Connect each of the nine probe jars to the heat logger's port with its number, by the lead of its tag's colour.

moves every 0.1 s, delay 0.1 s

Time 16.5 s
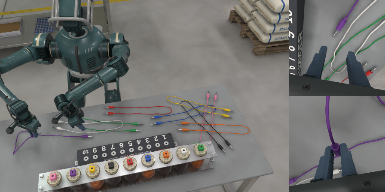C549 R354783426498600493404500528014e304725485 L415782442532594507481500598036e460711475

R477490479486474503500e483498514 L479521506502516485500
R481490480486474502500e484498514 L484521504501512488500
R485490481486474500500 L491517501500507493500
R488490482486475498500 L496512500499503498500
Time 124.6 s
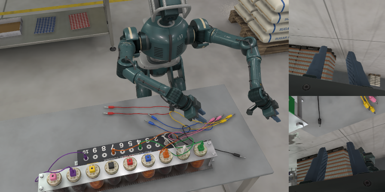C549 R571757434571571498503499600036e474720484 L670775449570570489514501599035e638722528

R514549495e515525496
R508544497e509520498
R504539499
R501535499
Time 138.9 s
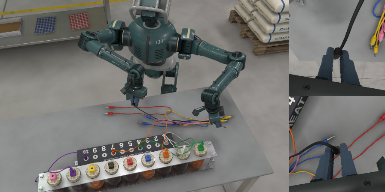C549 R481770467490597480410500544014e421701518 L583770440529596497506501600013e615722500

R471488500488479504500 L440487526499480523500e502499502
R471488499488479503500 L439487523498479523500e502499502
R472488499488479502500 L440488518496479523500e504502503
R472487500488479501500 L439489514493479523500e504502503
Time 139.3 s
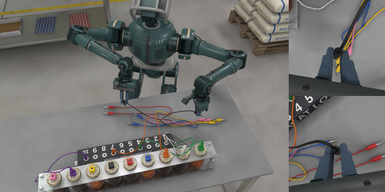C549 R469766467494592462401500516014e409700527 L561765450500600499479501598013e615721501

R474488500488480500500 L443491509492479522500e502500502
R476490500489481500500 L446492505490479522500
R482492500492486499500 L449493502488479521500
R489494500495491499500 L453494499487479520500
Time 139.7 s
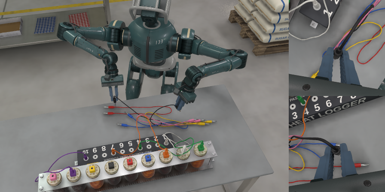C549 R456760467510583445402500482014e390707543 L533760455468592479446501584013e616722502

R495497500497495500500 L459496497486480519500
L465497497486482517500
R500500500 L474498498489487512500
L484498499492492507500
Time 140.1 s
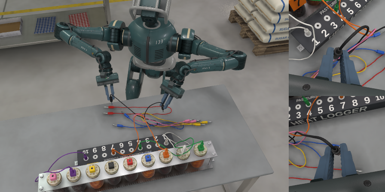C549 R454759467514580442403499476014e388709546 L517758454457575450424500565013e613722499

L492499499496496504500
Le500498500
hold
hold
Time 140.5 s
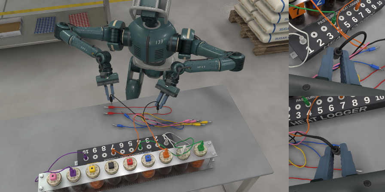C549 R454759467514581442403499476014e388709546 L514758454456571444421499561013e612721498

hold
hold
L501501500
L502501500
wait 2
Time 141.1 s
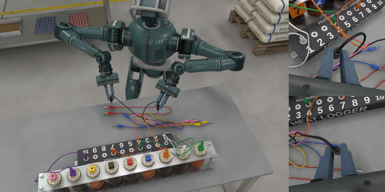C549 R454759467514581442403499476014e388709546 L514758454456571444421499561013e613721498

hold
B500499503
B501494511
B503487523
B505480534
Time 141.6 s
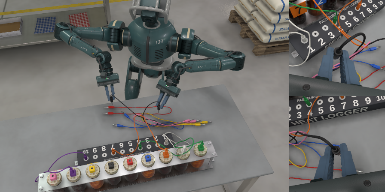C549 R455759466515581443404499474014e386709541 L516758454457571443420499560013e613721502

B506475543
B507471550
B509469555
B509468558
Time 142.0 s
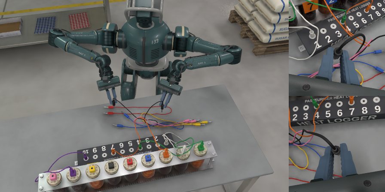C549 R459759460522581445407499462014e382709528 L520758455464571439413499550013e611721513

B509468557
B508469554
B507473547
B505478539
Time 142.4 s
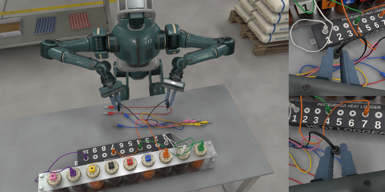C549 R467759450532581450416500445014e378709500 L528758458477571433405499532013e605721534

B504483530
B503490519
hold
hold
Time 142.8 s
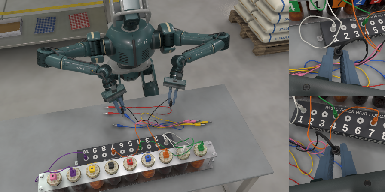C549 R470759447536581453421500439014e378709492 L530758459482571431403499524013e603721539

hold
hold
hold
hold
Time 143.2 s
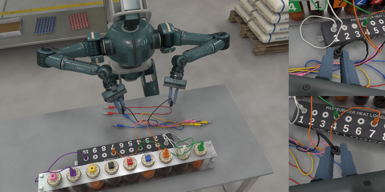C549 R471759447536581453421499439014e378709492 L531758459482571431403499524013e603721539

R499498492500502500500 L493503495
R499496481500504500500 L484506489500499499500
R498494466500508499500 L472511480500498499500
R496491454500511499500 L463514474500497500500
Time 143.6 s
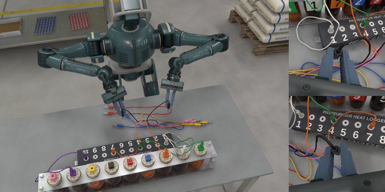C549 R470757439533580451417500444014e381709490 L524761454484571431403500523013e598721531

R495488447500512500500e522495488 L456516470500497500500e462498453
R496488445500513500500e526494488 L455517468499497500500e458500456
R496488444499513500500e529497486 L454517468499497500500e454505460
R495489445499513500500e531500485 L454517468500497500500e452508464
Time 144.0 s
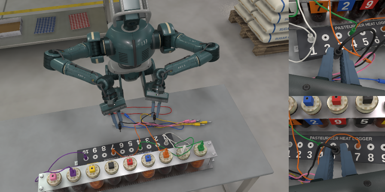C549 R469752414523581446408500461014e392707484 L504768441488571430402500518013e579721511

R494490446500513500500e533502485 L455517468500497500500e451510469
R494492449500511500500e534504486 L458518469e453512474
R494499456499508500500 L466519471499498501500e459514481
R493505466499506500500 L477518475
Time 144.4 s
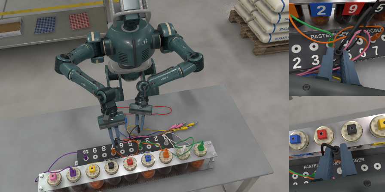C549 R466750392514581443403500476014e406709478 L486776427490571430401500514013e558726499

R493507478499503500500 L488514482
R495506488 L496510488500500500500
R498504495 L499505494
hold
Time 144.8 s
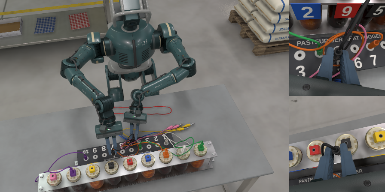C549 R464753386513581442402500479014e410713476 L483781421490571430401500514013e552730497

hold
L501500500
R499499499 L500501499
R495501494 L497502493
R492503489 L494504486
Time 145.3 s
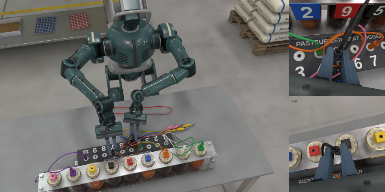C549 R464753385513581442402500479014e410713476 L482781420490571430401500514013e551731496

R492504488 L493506485
R494504491 L494506489
R497504495 L498506494
R499504497 L500507498
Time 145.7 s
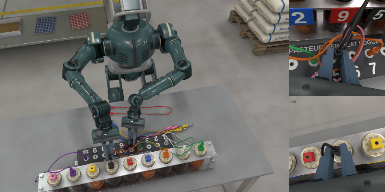C549 R461754381513581442402500479014e411715475 L480783415490571430401500514013e547733495

R500506498 L498504500
R501507498 L495501500
R500509499 L489500500
R500510500 L483500500
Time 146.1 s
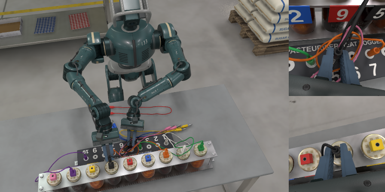C549 R461757380513581442402500479014e411717474 L478785415490571430401500514013e545735495

L486499499e487498499
L493498500
L502495500
L508493500
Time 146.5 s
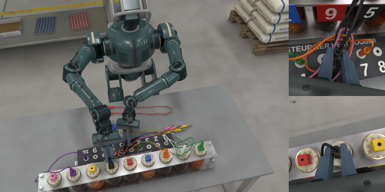C549 R461759380513580442402500479014e411718474 L474785415490571430401500514013e541734494

L514496500
R500501500 L517500500
L511503500
L504505500
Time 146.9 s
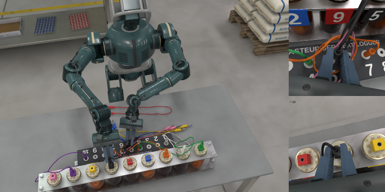C549 R461759380513580442402500479014e411718474 L479783415490571430401500514013e546733495

L500507500
L500507500
L500509500
L500510500
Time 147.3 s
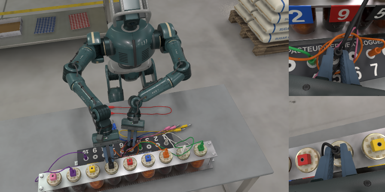C549 R461759380513580442402500479014e411718474 L480786415490571430401500514013e547735495

L500507500
hold
hold
R500508500502500501500 L501509499502500499500e497499500
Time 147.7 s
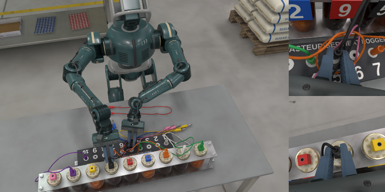C549 R461759380513580442402500479014e411718474 L480788415490570430401500514013e547736495

R500515499503500501500 L501516499503500499500
R499519499504500501500 L501519499503500499500
R499519500 L501520500
R499524500 L501525500
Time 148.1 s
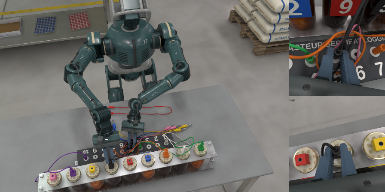C549 R461761380512581443402500479014e412719473 L480790415490571430401500514013e546737495

R499526500e501507498 L501524500
R499521500e502504499
hold
hold
